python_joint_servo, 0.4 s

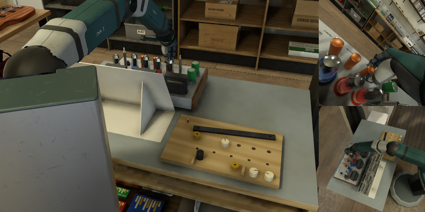R joints 33 77 49 17 0, 706 -402 122, 0 0 -100, 84 -54 0, 24, tips 15 28 124, 24 66 125, 6 66 125. Torso joints 789. Base. Camera -492 -138 767, 80 -14 -59, -20 -98 -3
arm.servo_j([0.577, 1.351, 0.854, 0.289, -0.007])
arm.gripper.move(0.024)
arm.move_thumb(0.015, 0.028, 0.124)
arm.move_index(0.024, 0.066, 0.125)
arm.move_middle(0.006, 0.066, 0.125)
torso.move(0.789)
base.move(0.000, 0.000, 0.000)

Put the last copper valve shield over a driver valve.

arm.servo_j([0.577, 1.351, 0.855, 0.289, -0.007])
arm.gripper.move(0.037)
arm.move_thumb(0.014, 0.020, 0.124)
arm.move_index(0.024, 0.073, 0.126)
arm.move_middle(0.006, 0.074, 0.125)
